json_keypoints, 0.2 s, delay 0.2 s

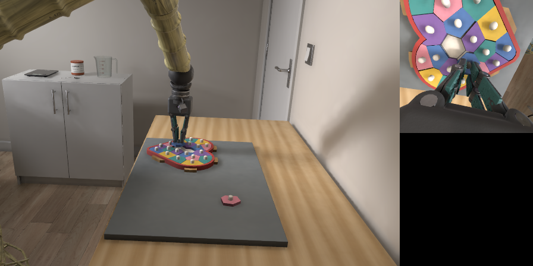R 774 -143 865, 0 1 -100, -77 64 0, 12. Base. Camera 163 -1203 1310, 52 79 -33, 84 -54 4
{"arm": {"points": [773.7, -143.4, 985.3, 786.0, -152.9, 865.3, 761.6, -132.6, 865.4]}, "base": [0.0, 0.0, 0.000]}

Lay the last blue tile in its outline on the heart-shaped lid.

{"arm": {"points": [775.2, -144.5, 980.8, 783.0, -150.3, 860.8, 767.6, -137.5, 860.8]}, "base": [0.2, 0.1, 0.000]}
